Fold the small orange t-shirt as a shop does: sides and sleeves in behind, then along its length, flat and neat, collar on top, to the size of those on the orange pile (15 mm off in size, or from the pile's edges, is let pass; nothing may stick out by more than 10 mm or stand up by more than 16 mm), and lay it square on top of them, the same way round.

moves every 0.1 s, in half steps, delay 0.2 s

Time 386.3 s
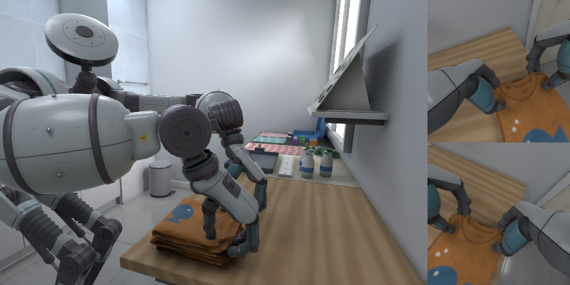C511 R504575366482593532592527473038t522530654i530588655m506588655e376526332 L513574397467593483408473528039t521471654i530412655m506412654e480515528

R507502497498500489500 L506500499497500491500
R507502497497500491500 L504502498497500493500
R507502497497502493500 L507502500497500493500
L506502499
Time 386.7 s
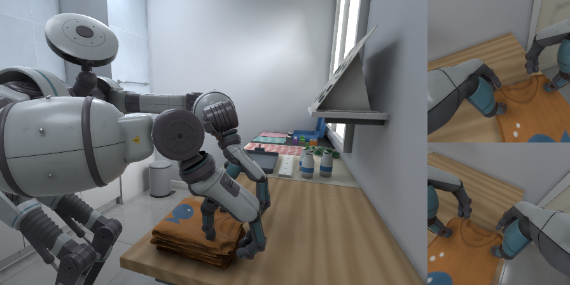C511 R506575366490595530594519472049t521523653i530593655m506593655e374526331 L514575396475595481406481528050t521477653i530407655m506407654e481514529

hold
hold
hold
hold
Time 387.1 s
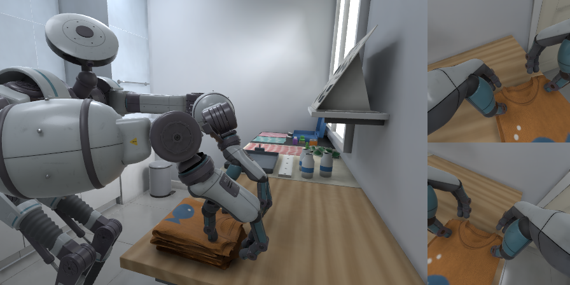C511 R507575365493595529595516471050t521523653i530593655m506593655e373527331 L515575396478595480405484529050t521477653i530407655m506407654e481514530

R502500501
R504500501 L502500501
R504500501 L503500502
R507500500
R507500500 L504500501
R509500501 L506500502
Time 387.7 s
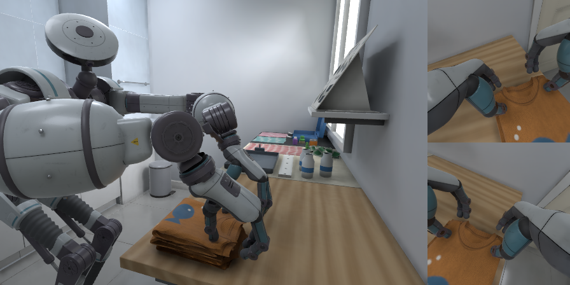C511 R507575365493595529595516471049t521523653i530593655m506593655e374527331 L515575396478595480405484529050t521477653i530407655m506407654e481514530

R506500502
R506500502 L503500502
R504500501 L503500502
R504500501
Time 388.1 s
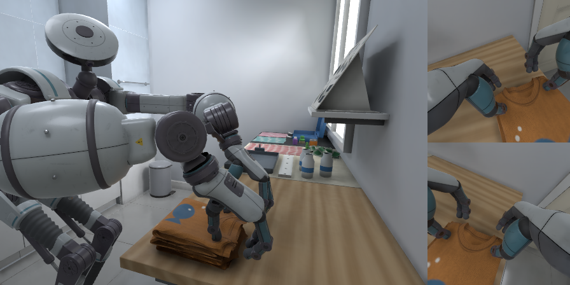C511 R509575365493595529595516471050t521523653i530593655m506593655e375527331 L516575396478595480405484529050t521477653i530407655m506407654e481514530

hold
hold
hold
hold
